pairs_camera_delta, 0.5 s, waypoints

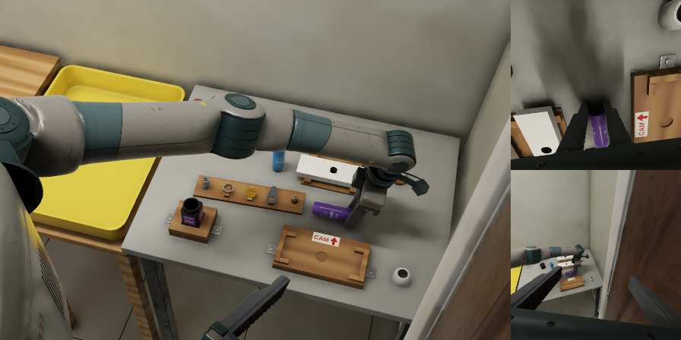R 77 158 630, 47 -24 85, 79 54 -29, 128. L 222 104 1485, -21 54 81, -25 77 -58, 29. Base. Camera 1260, 1 -61 -80

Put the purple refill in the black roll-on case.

R: position x=+0 y=+0 z=+0 | L: position x=-25 y=-46 z=-63 rotation rx=-4.4 ry=+13.6 rz=-6.9 grip=-3 | base forward=+0 left=+0 turn_left=+0.0
